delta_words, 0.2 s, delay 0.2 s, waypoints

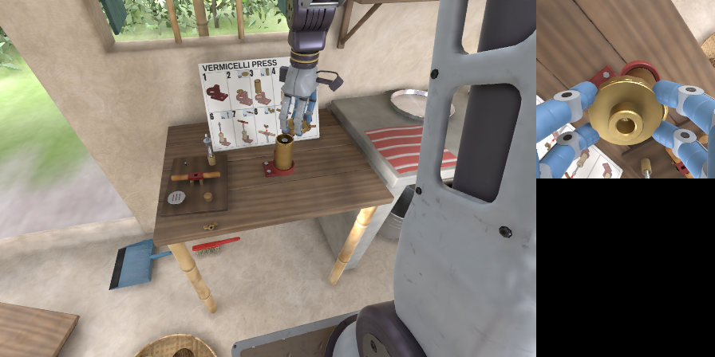R 76 342 531, 0 100 1, -44 1 -90, 42, tips 19 -29 146, 18 29 146, -18 29 146, -18 -29 146. Camera 568, 0 72 69, 100 0 0

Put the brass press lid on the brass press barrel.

R left 29 down 18 near 9 ccw 12 close 15t499516495i500478493m500478493r500523493
